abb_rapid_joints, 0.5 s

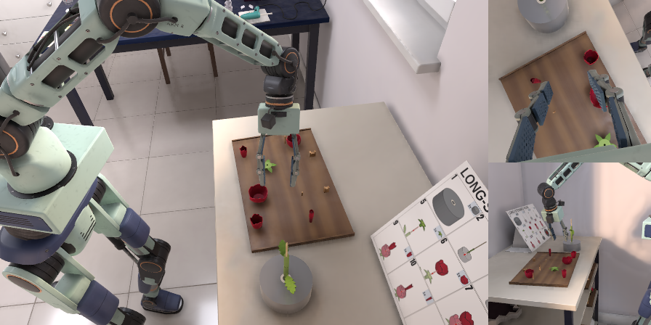R joints -16 51 19 85 -42 65 -42, 537 158 945, 4 -42 -91, -99 -11 1, 62. Torso joints 433. Base. Camera 624 -424 1629, -19 66 -73, 98 20 -8
MoveAbsJ [-16.4,50.5,19.2,85.3,-41.6,65.1,-41.7], vmax, fine, tool0;
g_MoveTo 62.1;
Set_torso [432.6];
Set_base [0.0,0.0,0.0];

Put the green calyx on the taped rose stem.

MoveAbsJ [-27.6,56.5,20.5,79.9,-42.7,66.7,-37.3], vmax, fine, tool0;
g_MoveTo 72.1;
Set_base [-0.2,-0.1,0.0];
